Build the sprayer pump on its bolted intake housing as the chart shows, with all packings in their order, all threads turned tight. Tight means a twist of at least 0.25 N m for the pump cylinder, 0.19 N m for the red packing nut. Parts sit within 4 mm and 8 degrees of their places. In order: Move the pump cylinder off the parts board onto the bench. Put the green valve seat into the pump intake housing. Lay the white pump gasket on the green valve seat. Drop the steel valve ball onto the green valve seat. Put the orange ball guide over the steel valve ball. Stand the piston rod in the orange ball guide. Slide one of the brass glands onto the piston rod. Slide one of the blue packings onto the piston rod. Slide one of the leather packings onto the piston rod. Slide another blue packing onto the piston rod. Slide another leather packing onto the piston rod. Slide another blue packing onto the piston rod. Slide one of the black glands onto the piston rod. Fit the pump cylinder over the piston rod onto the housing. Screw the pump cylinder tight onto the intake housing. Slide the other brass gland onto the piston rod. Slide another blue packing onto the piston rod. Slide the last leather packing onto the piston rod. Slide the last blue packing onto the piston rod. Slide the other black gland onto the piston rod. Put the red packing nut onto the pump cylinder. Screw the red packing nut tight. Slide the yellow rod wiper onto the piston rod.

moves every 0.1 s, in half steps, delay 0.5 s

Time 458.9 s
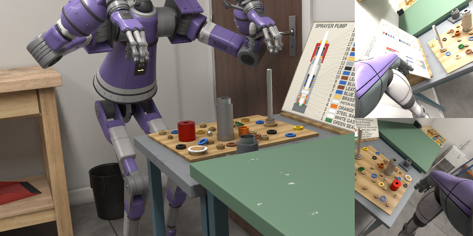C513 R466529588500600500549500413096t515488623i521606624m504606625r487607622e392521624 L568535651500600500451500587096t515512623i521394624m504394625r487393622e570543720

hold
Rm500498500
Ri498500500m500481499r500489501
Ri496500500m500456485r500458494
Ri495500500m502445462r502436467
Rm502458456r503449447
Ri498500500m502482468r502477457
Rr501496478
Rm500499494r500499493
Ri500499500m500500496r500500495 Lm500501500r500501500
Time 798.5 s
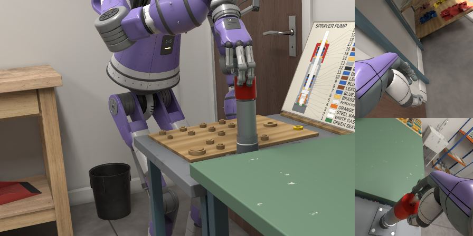C513 R531537508500600499510499400039t509520624i524577626m505572625r490543556e459507557 L566671677500600500439500579034t515478624i521428625m504429626r488428622e551551717

Rt502498501r500499506
Ri500499500
Rm500500501r500499504
hold
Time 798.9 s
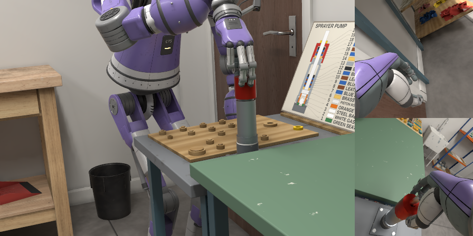C513 R531537508500600499510499400056t513512624i524584626m506581625r490542559e459507557 L566671677500600500439500579034t515478624i521428625m504429626r488428622e551551717

hold
R502500501500494500500
R505500503502484500500
R505500503502464500500
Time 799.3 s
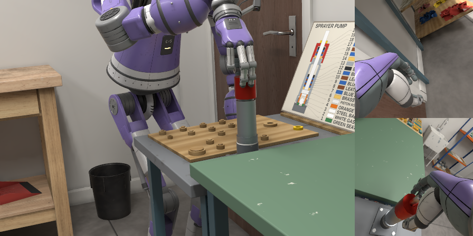C513 R531537508500600499510499400059t515509625i524584626m506583625r490541565e459507557 L566671677500600500439500579034t515478624i521428625m504429626r488428622e551551717

R502500501500442500500
R500494498500446500500
R498484492500474500500
R486474485
R466470478500500500500
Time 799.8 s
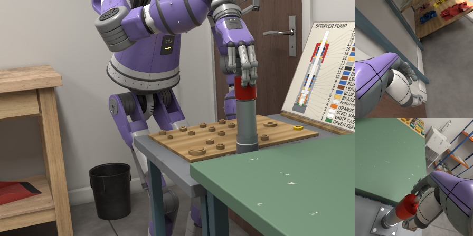C513 R532537508500600500523500403059t515509625i524584626m506583626r490541566e457507557 L566671677500600500439500579034t515478624i521428625m504429626r488428622e551551717

R453472476
R458480479
R472488486
hold
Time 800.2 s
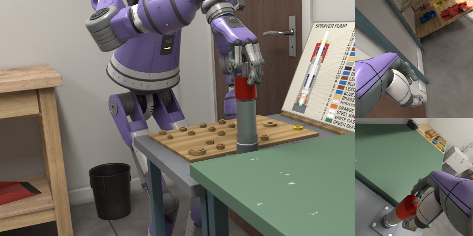C513 R532535507500600500545500411059t515509625i524584626m506583626r490541566e452505557 L566671677500600500439500579034t515478624i521428625m504429626r488428622e551551717

hold
hold
hold
Ri499501500m500499499
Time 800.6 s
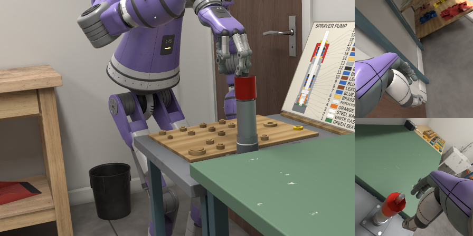C513 R523530503500600500545500411059t515509625i524584626m506583626r490541566e447503556 L566671677500600500439500579034t515478624i521428625m504429626r488428622e551551717

Rt500495501i497507501m499486494
Rt500487500i494515500m499467477
Rt500481498i494519498m500464459
Rt501484497i494514497m500477458
Ri498508498m501492476
Ri498502499m501498491
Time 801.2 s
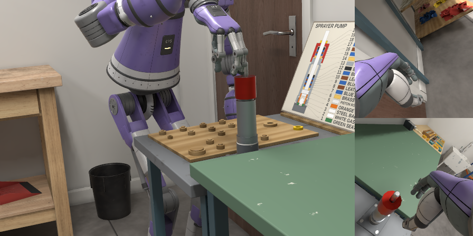C513 R523530503500600500545500411059t515508625i523586626m506579624r490541566e446503556 L566671677500600500439500579034t515478624i521428625m504429626r488428622e551551717

Rt500498500m500500496
Ri499500500m500500496
R502496501t500511502i500491502
R511482512502498500500t500516502i500485502
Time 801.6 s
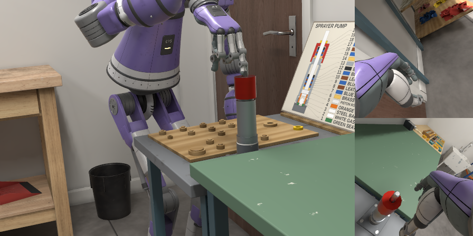C513 R523530503500600500545500411069t515491623i516604624m506544581r490541566e446503556 L566671677500600500439500579034t515478624i521428625m504429626r488428622e551551717

R523466527501496498500t500513501i500484498
R536450545503494495500t500508498i500489493e517482494
R547452558505492495500t500508491i500490485e523482494
R556470569506490492500t501512483i501489485
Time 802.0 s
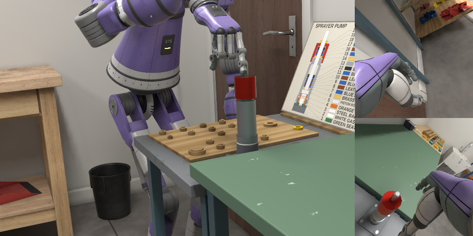C513 R523530503500600500545500411072t515487623i515606624m506544575r490541566e447503556 L566671677500600500439500579034t515478624i521428625m504429626r488428622e551551717

R561500572506490492500t501510484i501490489
R557532566506490492500t500509490i500497496
R555554563506490492500t499504496i500497499
R549566558506490492500t500504499i500497500
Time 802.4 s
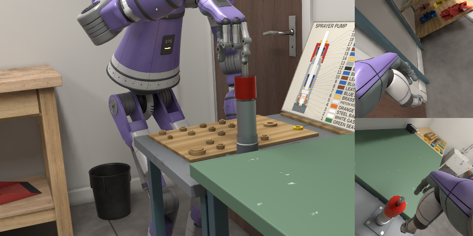C513 R530521511503600502549501413043t515506622i515584618m506543574r490541566e450500555 L566671677500600500439500579034t515478624i521428625m504429626r488428622e551551717

R547570558506490492500t500502499i500497499
R547572556506490490500t500499500i500499500
R547572556506490490500t500501500i500499500
R547574556506490492500t501506499i501493499m500500498r500500498e515538519
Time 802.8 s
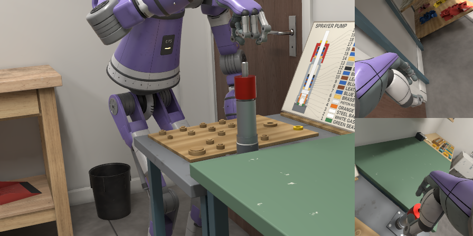C513 R541524524507600506554501416027t516517607i516575608m506543574r490541566e456505556 L566671677500600500439500579034t515478624i521428625m504429626r488428622e551551717

R547570556506490492500t501502500i500499500m500501500r500500501
R546570555506490492500i500502500m500500501
R547572556506490492500i499504501m500500501r500500501
R547570556506490492500
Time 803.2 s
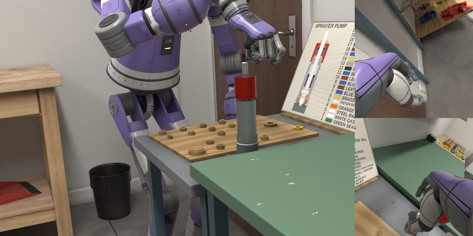C513 R553540538513598512561501421024t516519606i517573607m506543574r490541566e459514560 L566671677500600500439500579034t515478624i521428625m504429626r488428622e551551717

R546570555506490492500
R549572556506490490500
R544572553504492491500
R536570545504492493500
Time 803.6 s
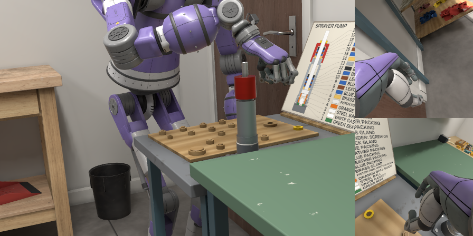C513 R563555550517597518567502426022t517521606i517572607m506544574r490541566e464522565 L566671677500600500439500579034t515478624i521428625m504429626r488428622e551551717

R527566535503494495500e519520526
R517556519e513514518
R508540508
R500522502502500500500
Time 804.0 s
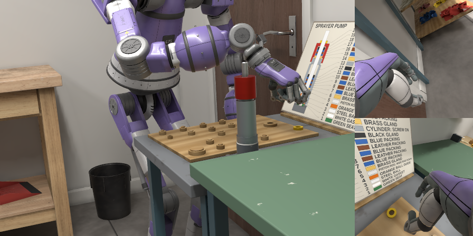C513 R573570561522595523572500430022t517521606i517572608m506544574r490541566e469530572 L566671677500600500439500579034t515478624i521428625m504429626r488428622e551551717

hold
R500500498500500500500
hold
R500502500t500504500i500496500
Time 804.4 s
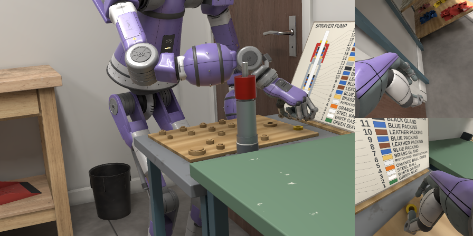C513 R577581566523594525574500432022t517521606i517572608m506544574r490541566e472534577 L566671677500600500439500579034t515478624i521428625m504429626r488428622e551551717

R500508500t500505500i501495500
R500512500i501495500
R500510500t500503500i500495500
Ri500495500
Rt500502500i500495500
